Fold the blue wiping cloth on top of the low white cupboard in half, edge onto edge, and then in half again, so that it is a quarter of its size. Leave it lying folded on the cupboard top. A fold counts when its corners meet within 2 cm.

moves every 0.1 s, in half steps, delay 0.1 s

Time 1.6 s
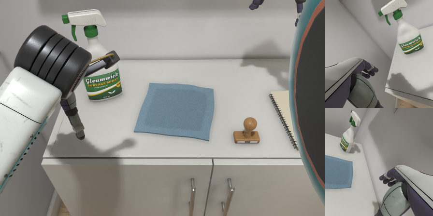C545 R561580406500600500429500571093t515490622i521603619m504605623r487605619l472601598e642518341 L449602348500600500571500429093t515510622i521397619m504395623r487394619l472398598e436581258

hold
R501502498
R503512495496502499500e505510503
R507530487491506499500e510526510
R511552478486510495500e514542515 L501498498
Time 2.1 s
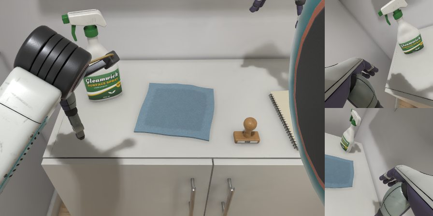C545 R561582406500600498430502572093t515490622i521603619m504605623r487605619l472601598e643519341 L449602348500600500571500429093t515510622i521397619m504395623r487394619l472398598e436581258

R511568471483512493500e515556520
R504580464480516490500e515572528
R496588458478518489500e506584536
R485590452482518487500e498592540
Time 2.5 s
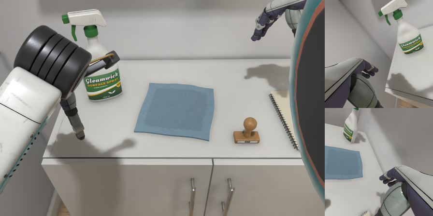C545 R563598398505599484439516578093t515490622i521603619m504605623r487605619l472601598e646531345 L449602348500600500571500429093t515510622i521397619m504395623r487394619l472398598e436581257

R472586450488518486500e485598546
R457576450495518487500e472596549
R443562452502520487500
R434544458511520491500
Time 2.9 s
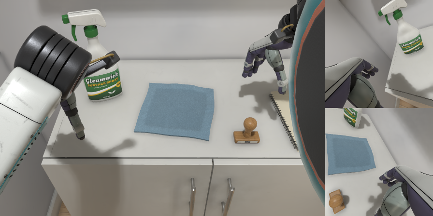C545 R556616387512596475453527584093t515490622i521603619m504605623r487605619l472601598e643551355 L449602348500600500571500429093t515510622i521397619m504395623r487394619l472398598e436581258

R427528460517518497500e435574549
R425510464520516502500e429560545
R423494470527516507500e423548543
R431488473525514510500e428538535
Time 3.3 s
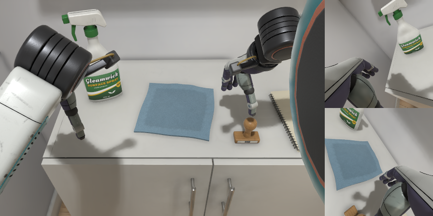C545 R539621379510599487465516592093t515490622i521603619m504605623r487605619l472602598e629568366 L449602348500600500571500429093t515510622i521397619m504395623r487394619l472398598e436581258

R443480476523512512500e436526528
R455478480519510511500e448516522
R466482486513506509500e461510514
R480490490507504507500e480506508
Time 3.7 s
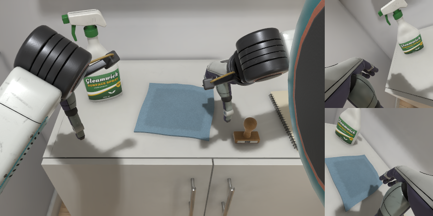C545 R527617375501600503473498596093t515490622i521603619m504605623r487605619l472602598e615575372 L449602348500600500571500429093t515510622i521397619m504395623r487394619l472398598e436581258

R493496495
hold
L500498500
hold
Rt500501500i500499500m500499500r500499500l500499500 L502500501t500499500i500501500m500501500r500501500l500501501
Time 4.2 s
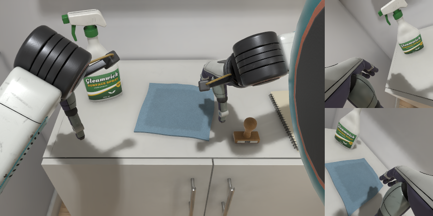C545 R526616375499600505474495596093t515490622i521603619m504605623r487605619l472602598e612575373 L449602348500600500571500429093t515510622i521397619m504395623r487394619l472398598e436581258

R498504499t500505500i500496501m500495500r500495500l500497502 L514502508500510500500t500495500i500504501m500505500r500505500l500503502
R497508498502502501500t500508500i500493502m500492500r500492500l500494503 L529508518502522501500t500492500i500507502m500508500r500508500l500506503
R496512495t500510500i500491503m500489500r500490500l500493504 L540512526503528500500t500490500i500509503m500511500r500510500l500507504
R495514494t500511500m500489500r500489500l500494503 L547514531503534500500t500489500m500511500r500511500l501508504
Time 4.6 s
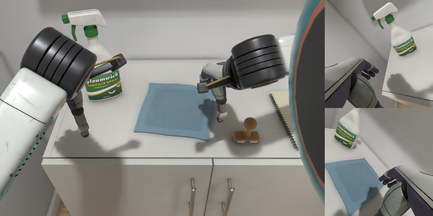C545 R525617375498600505475494597088t515496622i521598620m504599623r488599620l472597601e611576373 L453603351500600501562501422088t515504622i521402620m504401623r488401620l472403601e437581258

R493514495501502498500t500511500i500494502m500489500r500489500l501494503 L548516532504536501500t500489500i500506502m500511500r500511500l501507503
R493514495t500511500i500494501m500489500r500489500l501493503 L548518532504536501500t500489500i500506501m500511500r500511500l500507503
R493514495502502501500t500509500i500491501m500489500r500489500l501491503 L547520534503536500500t500491500i500509501m500511500r500511500l500508503
R493514495502502501500t500507500i500490501m500488500r500489500l500490503 L546522533503536500500t500493500i500510501m500512500r500511500l500509503
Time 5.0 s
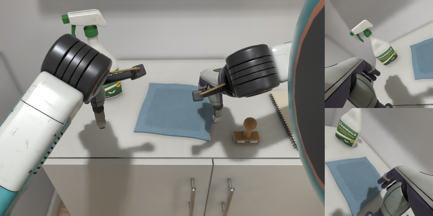C545 R524620374499600506476494597064t515509622i521590623m504586623r488586620l472589604e609579374 L463607358500600503539503408064t515491622i521410623m504414623r488414620l472412605e439584262

R493514495502502501500t500506500i500489500m500488500r500489500l500490502 L547524531504536501500t500494500i500511500m500512500r500511500l500510502
R493514495t500505500i500489500m500495500r500495500l500490502 L544524531504536501500t500495500i500511500m500505500r500505500l500511502e511506515
R495514497500502500500t500505500i500491500m500495500r500495500l500496501 L543526533504536501500t500494500i500509500m500505500r500505500l500504501
R495514497502502501500t500506500i500496500m500497500r500497500l500498500 L541530532504536501500t500494500i500504500r500504500l500502500
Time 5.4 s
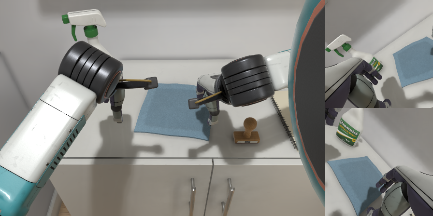C545 R522624373498600507478493597044t515516622i521577623m504574623r488575620l472577607e607581374 L473612366500600505512505401044t515484622i521423623m504426623r488425620l472424607e442587266

R493514495503502500500t500507500i500496500l500497500 L538536530503536500500t500493500i500504500l500502500
R493514495t500505498i500494499m500497499 L535538530503536500500t500495498i500506499m500503499
R493514495500502500500t500499500i500498500m500499500 L531542529504534501500t500501500i500502500m500501500
R493514495502504501500t500501500i500499500 L523546526504534501500t500499500i500501500
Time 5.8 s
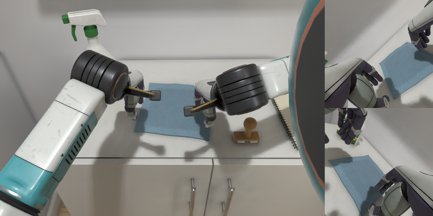C545 R521627372499600508479492597032t515523621i521570623m504570623r488572620l472574607e604583374 L481621373502600507484507401032t515477621i521430623m504429623r488429620l472426607e446589270

R495510497t500508499i500497500m500498500 L515542520503530500500t500491498i500504499m500502499
R497508498t500501500i500501500m500501500 L506534512502522501500t500499500i500499500m500499500
Rt500501500i500501500l500499500 L504518505502512501500t499500500i500499500m500499500
R500502497t500497501
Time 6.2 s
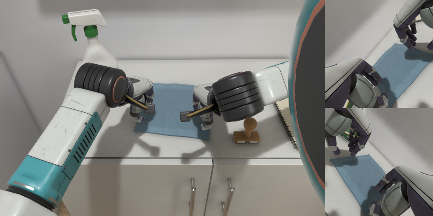C545 R520629372499600509481491598029t515526621i521570623m504570623r488572620l472573607e602586373 L484629377503600508465508407028t515473621i521431622m504430622r488429620l472426608e450592273

hold
Rl501499500
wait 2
R499528502 L500530500
R498556503 L497558500
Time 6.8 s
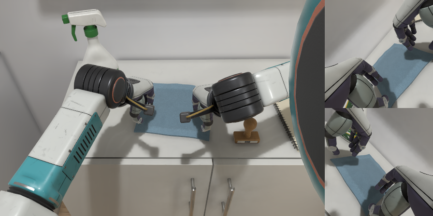C545 R520630371498600509481491598032t515524622i521571623m504571623r488572620l473572607e602586373 L484629377503600508465509407032t515476622i521429623m504429623r488429620l472426608e450593273

R497554500e499516494 L499556502
R500536500 L499536502
R500524500 L501524498
R501520498 L501520498
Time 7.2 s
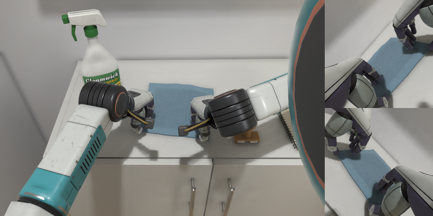C545 R519640372499600509481491598032t515524622i521571623m504571623r488572620l473572607e602589372 L484640378503600508465509407032t515476622i521429623m504429623r488429620l472426608e453598273

R500514500 L500514500
R501510498 L500508500
L500508500t501500500
Lt501501501
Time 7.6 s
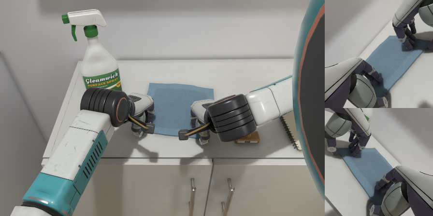C545 R519643371498600509481491598031t515525622i521571623m504571623r488572620l473572607e603590372 L484643377503600509465509407032t514476621i521429623m504429623r488429620l472426608e454599272

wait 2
R499508504t501502501i500497500m500497500r500495500l499494500 L502506501t500498500i500502500m500503500r500504500l500506500
R500506507t501503501i500495500m500495500r500494500l499493500 L504506505t500496500i500503500m500505500r500506500l500508500
R500506510m500495500r500494500 L503506507i500503500r500506500
R500506510t501506500i500495500m500495500r500494500l500495500 L503504507i500503500m500505500r500506500l501506500
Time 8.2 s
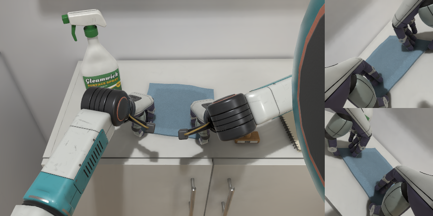C545 R519642372498600508480492598030t514524622i521569623m504569623r488568620l472568607e603590372 L484643378503600508465509407030t514476622i521431623m504431623r488432620l472431608e454599273

R500508510i500495500m500495500r500494500 L503504507t501496500i500503500m500505500r500506500
R500508510t500507499i500495499m500495500r500494500l501497500 L501504508t501496500i500504500r500506500l500504500
R500506510t501507499i500495499m500495500r500494500l501497500 L503504507t501496500i500504500m500505500r500506500l500503500
R500506510i500496499m500495500r500494500 L503504507t500496500i500504500m500505500r500506500l500504500
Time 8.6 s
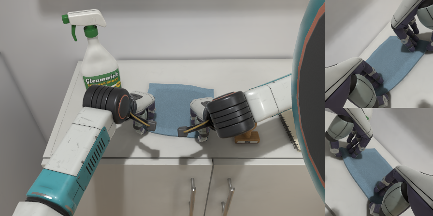C545 R519642373498600508480492598021t515527622i521563623m504563623r488561620l472563607e603590372 L485643379503600508465509407022t515472622i521434623m504437623r488439620l473437608e455599274

R500506507t500505500i500499500m500495500r500494500l500497500 L503504507t500495500i500504499m500504500r500506500
R500504507t500504500m500495500r500494500 L503504507t500495500i500504499m500505500r500506500l500504500
R501504506t500505500m500495500r500494500l500497500 Lt500495500m500505500r500506500l500504500
Rt500506500i500499500m500495500r500494500l500497500 Lt500495500i500501500r500506500l500504500
